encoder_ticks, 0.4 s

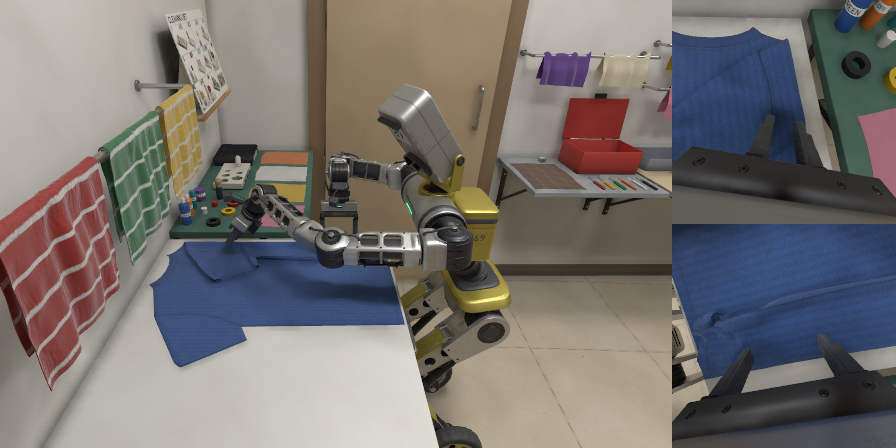R joints 82 41 -69 130 96 -91 0, 311 -75 828, 0 26 -96, 100 -2 0, 89. L joints 85 -5 -71 50 55 -71 33, 645 -76 830, 54 -21 -82, -35 -94 0, 27. Torso joints 218. Base. Camera 398 1110 1526, -6 -88 -48, -100 5 2
2982,2519,1268,3530,3145,1014,2047,89,3010,1997,1238,2621,2671,1241,2426,27,218,0,0,2048

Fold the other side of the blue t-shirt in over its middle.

3006,2390,1266,3511,3124,1041,2157,73,3021,2104,1257,2719,2688,1172,2448,37,218,0,0,2048
